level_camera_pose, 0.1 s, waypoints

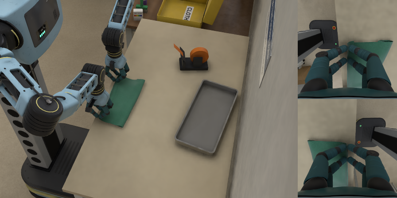R -194 1115 851, 0 100 0, -96 0 29, 1, tips 18 -9 129, 19 8 129, -19 7 128, -19 -9 129. L -138 1116 1044, 0 100 0, 96 0 -29, 0, tips 19 10 129, 19 -7 128, -19 -8 129, -19 8 128. Base. Camera 1145, 0 77 64, 100 0 0
R451779463500600500404500529001t500500500i500500500m500500500r500500500 L465779511500600500596500471000t500500500i500500500m500500500r500500500 B500500500

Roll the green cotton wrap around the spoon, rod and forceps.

R451774463501600500404501529080t500461502i500540502m500541502r500461501 L465774511500600500596500470079t500537502i500460503m500461502r500540502
